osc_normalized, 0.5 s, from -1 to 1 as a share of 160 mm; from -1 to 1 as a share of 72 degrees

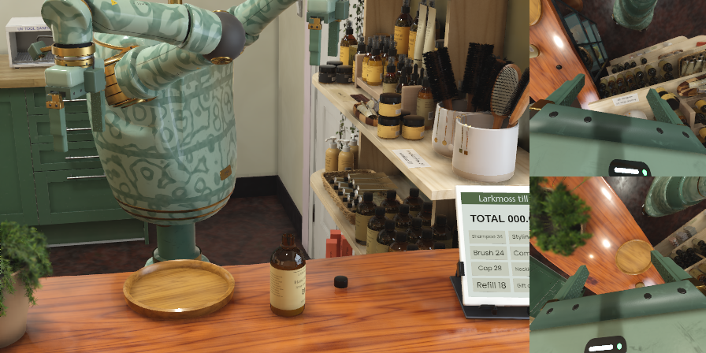R 150 -580 303, 0 0 -100, -6 100 0, 110. L 407 -66 360, -1 -3 -100, -1 100 -3, 110. Camera 931 -1665 698, -36 87 -34, 93 38 0

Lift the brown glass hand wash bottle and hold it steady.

[0.530, 0.020, -0.131, 0.002, 0.002, 0.491, -1.00, 0.055, -0.582, -0.245, -0.319, 0.121, 0.053, -1.00]
